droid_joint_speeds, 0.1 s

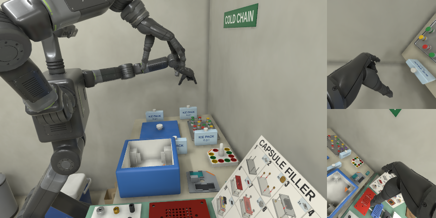R joints 4 132 31 105 121 -73 33, 378 -301 529, 0 0 -100, 100 0 0, 96, tips 15 -12 123, 21 106 124, 4 106 125, -13 107 122, -28 104 102. L joints 88 32 -72 48 49 -63 -4, 717 387 271, 11 49 -86, -98 22 0, 72, tips 15 12 123, 15 -106 124, 6 -44 75, -10 -40 67, -21 -39 59. Torso joints 329. Base. Camera 235 -920 628, 20 91 -36, 97 -24 -6

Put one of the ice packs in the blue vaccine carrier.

[-0.01, 0.00, -0.01, 0.01, -0.01, 0.01, 0.01, 0.00, 0.000, 0.000, 0.000, 0.000, 0.000, 0.000, 0.000, 0.000, 0.000, 0.000, 0.000, 0.000, 0.000, 0.000, 0.000, -0.08, 0.02, -0.14, 0.02, 0.03, 0.14, 0.12, 0.26, 0.000, -0.014, 0.005, 0.000, 0.011, 0.004, 0.000, 0.000, 0.000, 0.000, 0.000, 0.000, 0.000, 0.000, 0.000, 0.004, 0.000, 0.000, 0.00]
